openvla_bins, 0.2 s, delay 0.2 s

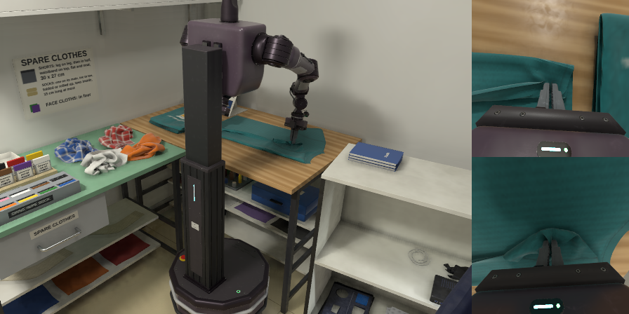R 305 -86 2105, -14 95 28, 80 28 -54, 4. L -123 -182 2294, -32 95 1, -79 -28 54, 5. Base. Camera 1661, 2 -90 -43

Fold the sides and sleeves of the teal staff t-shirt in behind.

126 123 122 128 128 128 13 126 124 123 128 128 128 14 128 128 128
